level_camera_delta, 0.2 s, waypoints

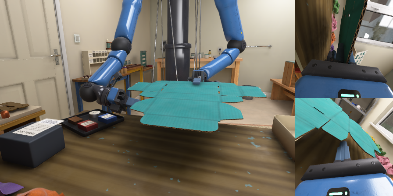R -15 188 595, 93 17 -31, -14 -63 -76, 0. L 197 141 723, -32 0 -95, 0 -100 0, 6. Base. Camera 288, -1 26 97, 100 2 0

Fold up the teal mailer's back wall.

R534487493500501500501 L500500500500500500494 B500500500
